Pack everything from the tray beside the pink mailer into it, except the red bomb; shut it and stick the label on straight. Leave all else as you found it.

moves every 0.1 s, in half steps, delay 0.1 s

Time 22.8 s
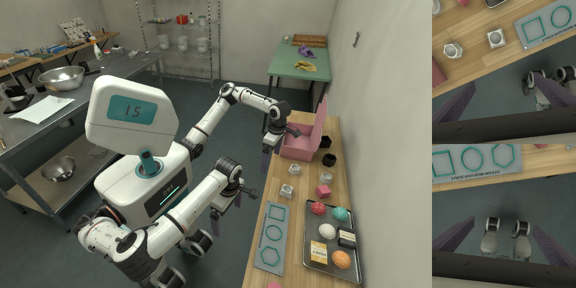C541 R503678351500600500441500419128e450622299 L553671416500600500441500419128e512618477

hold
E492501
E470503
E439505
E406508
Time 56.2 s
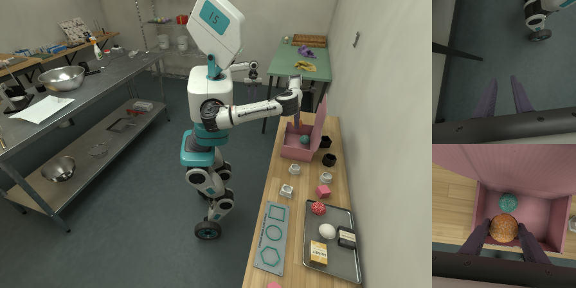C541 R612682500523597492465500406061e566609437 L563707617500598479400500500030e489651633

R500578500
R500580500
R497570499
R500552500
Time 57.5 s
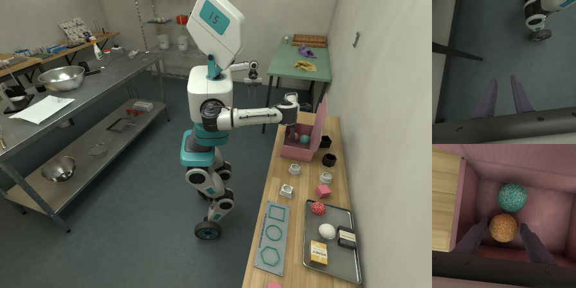C541 R612706500523597492465500406073e568622438 L563707617500598479400500500030e489651633

R498414492500502500500
R497420479501504502500
R493444454501510502500
R490472425503518501500
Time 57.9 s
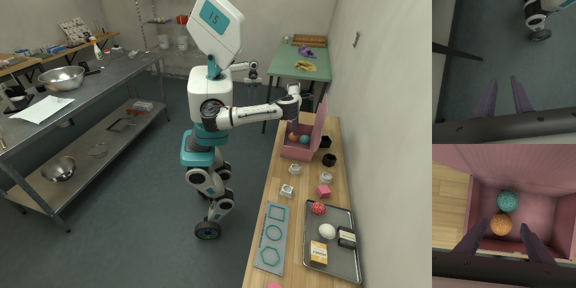C541 R611687496522597492463501407073e567612431 L563707617500598479400500500030e489651633

R485492401504524503500e480486409
R482502386504528505500e472490402
R481504378504532505500
R482504375504532503500
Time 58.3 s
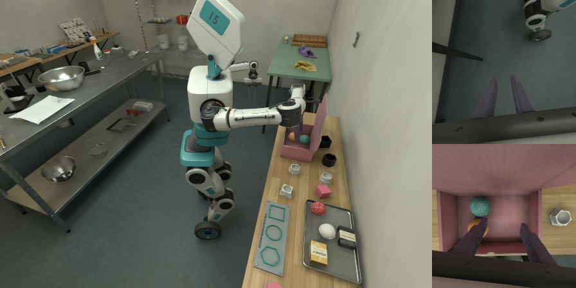C541 R608686477520598491449503414073e563610416 L563707617500598479400500499030e489652633

R481506374504532503500
R481506374504532505500
R482506375504534505500
R480504376504534503500e437510426
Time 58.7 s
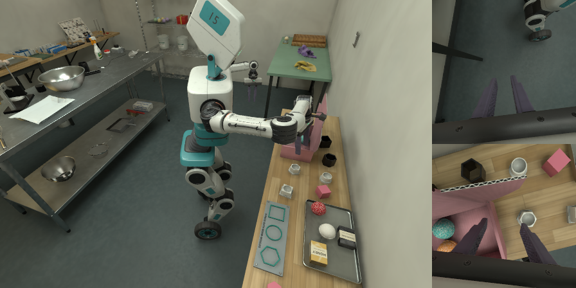C541 R603687445515598491427505432073e548613389 L563707617500598479400500499030e489652633

R480504376504534503500e431506431
R482506375504534505500
R482506375504534505500
R482504375504534503500
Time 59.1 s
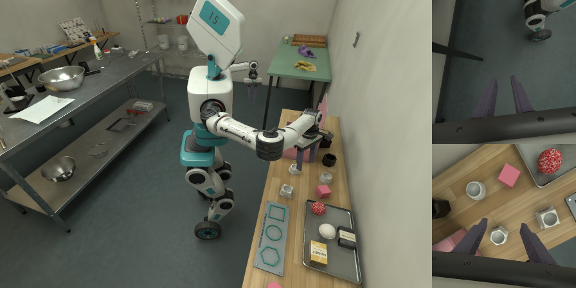C541 R600688421511599492413505451073e536614377 L563707617500598479400500500030e489652633

R482504375504534503500
R482504375504534503500
R482506375504532503500
R482504375504532503500
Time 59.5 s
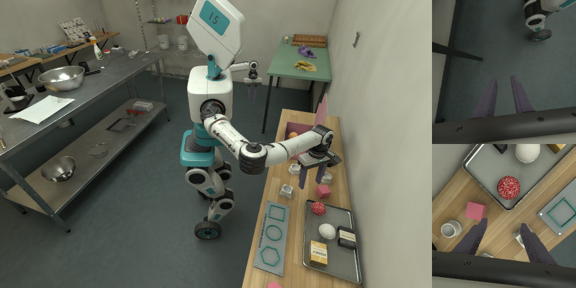C541 R595689393507600493403505476073e522619368 L563707617500598479400500499030e489652633

R482504375504534503500e465502488
R483506377504534503500
R483504377504532503500
R481506378504530503500
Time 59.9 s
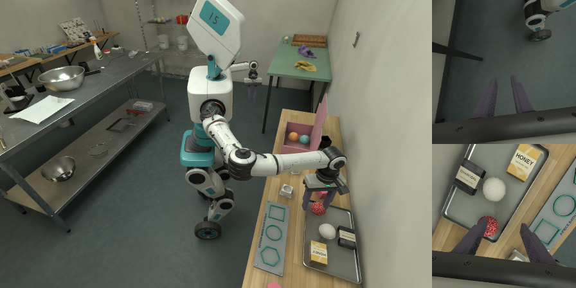C541 R591690366503600496400503501073e514621365 L563707617500598479400500499030e489652633

R484504390503526501500
R487502404501524502500
R491502418501520502500
R491504431501516502500
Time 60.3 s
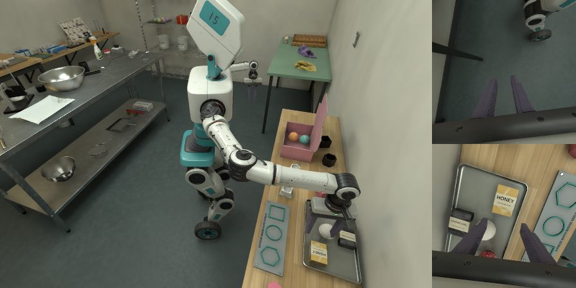C541 R587691341501600500403501523073e516622366 L563707617500598479400500499030e489652633

R496502460500510500500
hold
R502498499
hold
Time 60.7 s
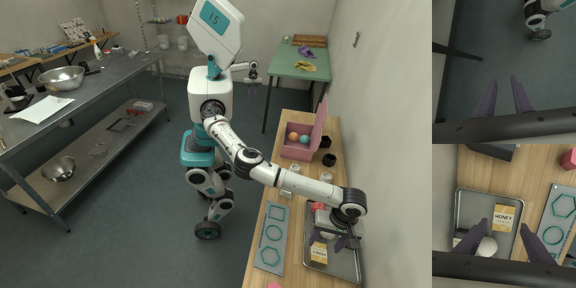C541 R586691331500600501405500530073e520622367 L563707617500598479400500500030e489652633

R500504500
R495526503
R491550504498498501500
R492560502
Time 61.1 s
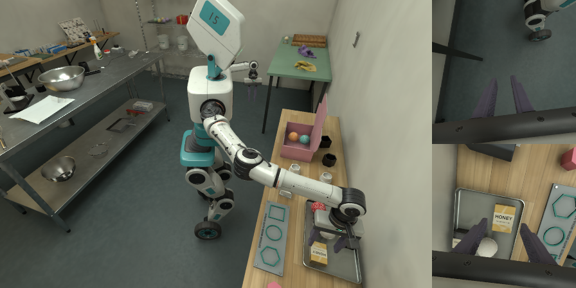C541 R585694332500600500405500530073e519623367 L563707617500598479400500500030e489652633

R498556501
R500542500
R500526500
R500512500
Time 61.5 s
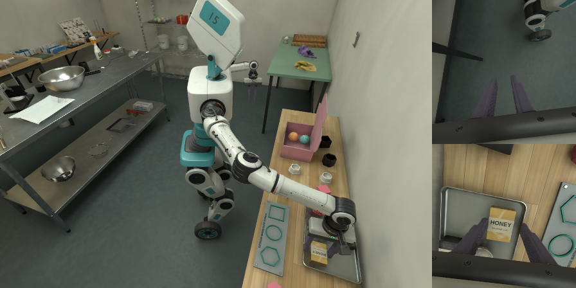C541 R584706332500600499404500529073e519627367 L563707617500598479400500500030e489652633

hold
hold
R500498500502500499479
hold
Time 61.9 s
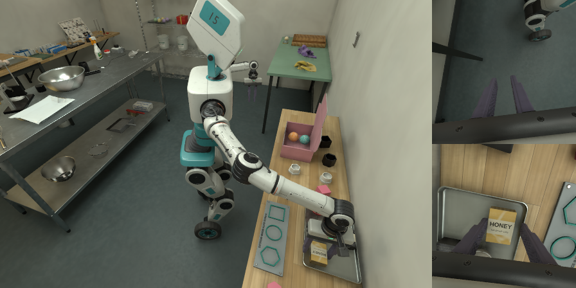C541 R584707332500600500404500529073e519627367 L563707617500598479400500500030e489652633

hold
hold
hold
hold
R500468500498500501494
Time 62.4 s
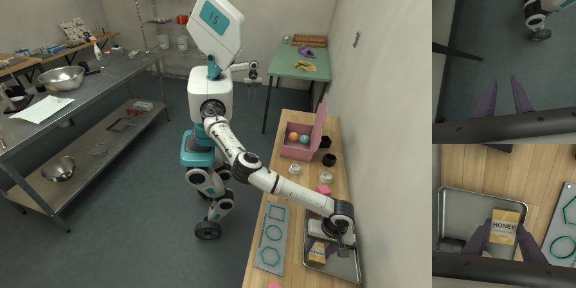C541 R584707332501600500404500529055e519627367 L563707617500598479400500500030e489652633

R500434500
R500410504e495470498
R500404513
R503422534
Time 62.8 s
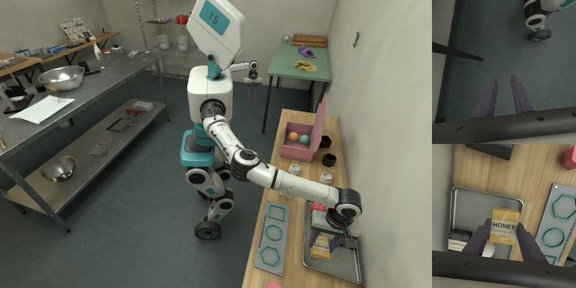C541 R585689333501600500404501530055e517621366 L563707617500598479400500500030e489651633

R505450556
R507476583
R509494605503502501500
R510500615
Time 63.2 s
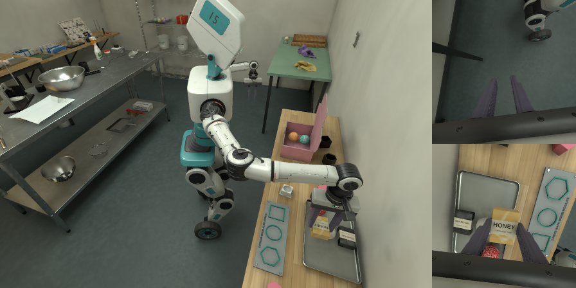C541 R586682350500600499405500530055e512621365 L563707617500598479400500499030e489651633

R509502620
R508502621
R506500622e514486506
R506498622502502499500
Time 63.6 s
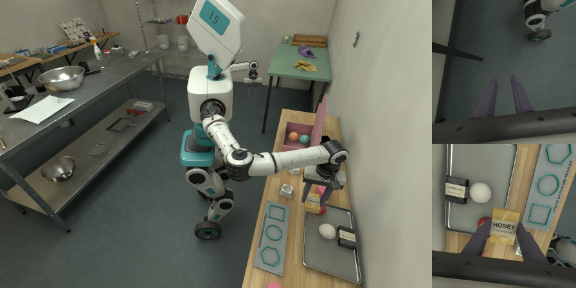C541 R588682377500600499405500530055e514619365 L563707617500598479400500500030e489652633

R503496621
R501496622
R501492620503500501500
R501492620
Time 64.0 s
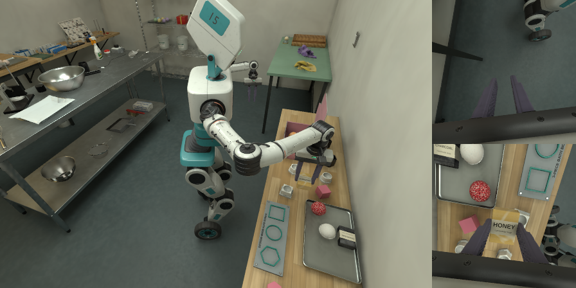C541 R588681400501600499405501531055e519617367 L563707617500598479400500500030e489652633

R505492620
R511496619e566470544
R515498617502502499500
R521498617
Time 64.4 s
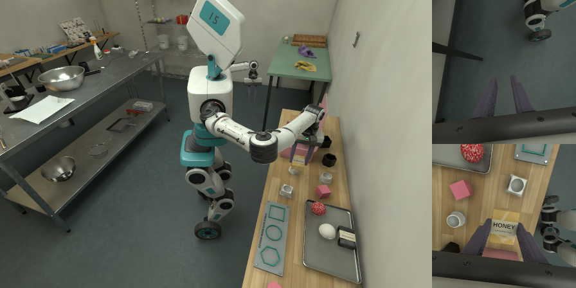C541 R590680427500600499405500532055e532612375 L563707617500598479400500500030e489652633

R526502617
R529504615500502500500
R531506614
R533506613502502499500e559492589
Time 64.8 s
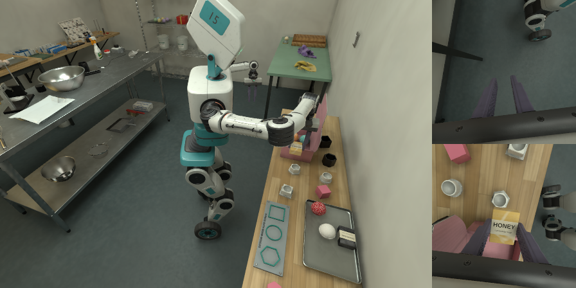C541 R596681453500600499406500533055e549609391 L563707617500598479400500500030e489652633

R533506609e551494591
R529502591
R522502567
R512502534502502499500
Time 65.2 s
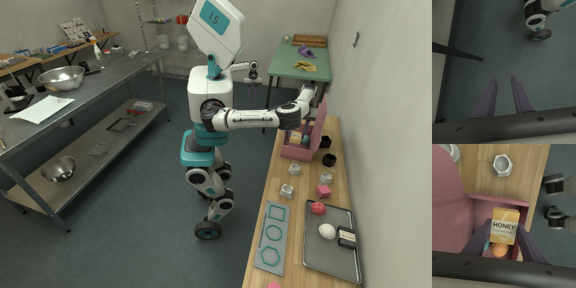C541 R602682475499600499406500534055e561608411 L563707617500598479400500500030e489651633

R504500509
hold
hold
R500528500500500500490
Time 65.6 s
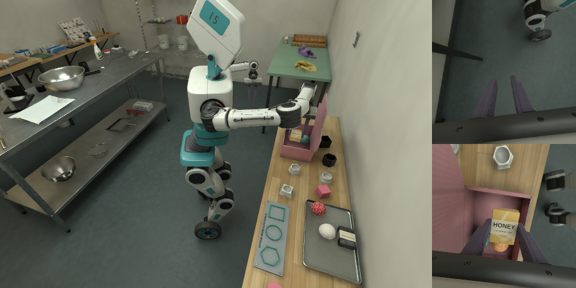C541 R603682477500600500406500535055e562609415 L563707617500598479400500500030e489652633

R502558499
R502576499
R502580499
R499570498499498498500
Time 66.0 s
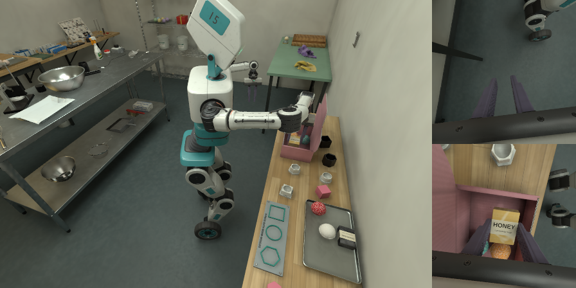C541 R603698477499600500406499535055e564616415 L563707617500598479400500499030e489652633

R500552500
R498534501
R500520500500500500512
R500508500
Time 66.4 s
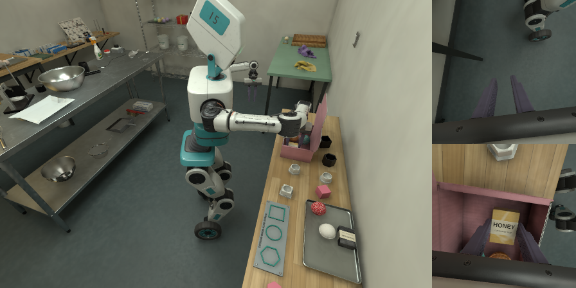C541 R603706477500600500406500534055e564620416 L563707617500598479400500499030e489652633

hold
hold
hold
hold
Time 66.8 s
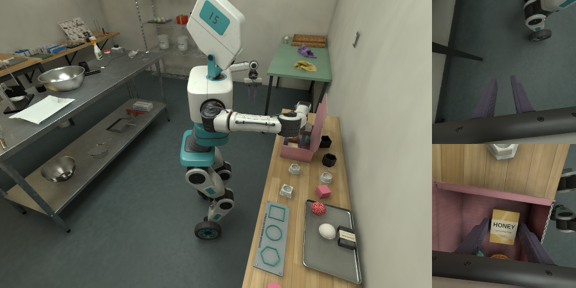C541 R603707477500600500406500534067e565621416 L563707617500598479400500500030e489652633

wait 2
R500468500
R500434500
R499416494e491454491
R496416482500496500512e486450485
